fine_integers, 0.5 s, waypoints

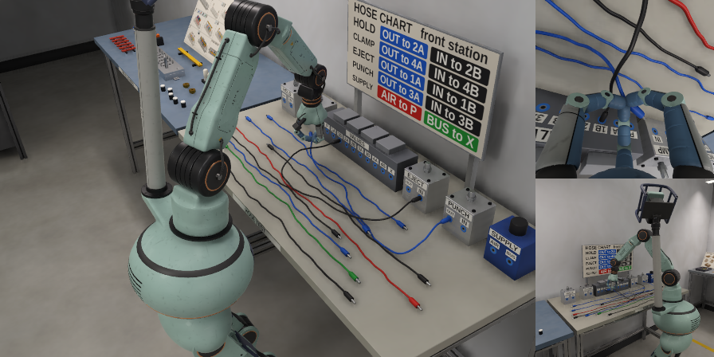R 446 216 78, 9 12 -99, 5 99 13, 0, tips 0 -7 132, 10 4 134, -6 2 133. Base. Camera -385 -1133 1004, 36 75 -56, 88 -48 -7
44633,21603,7789,911,30508,1892,0,0,-687,13225,971,382,13398,-591,196,13334,0,0,0

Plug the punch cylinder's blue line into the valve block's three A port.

45218,18177,8129,6419,29657,1548,378,0,431,12319,-933,-535,11739,1210,-725,11637,6,-2,2
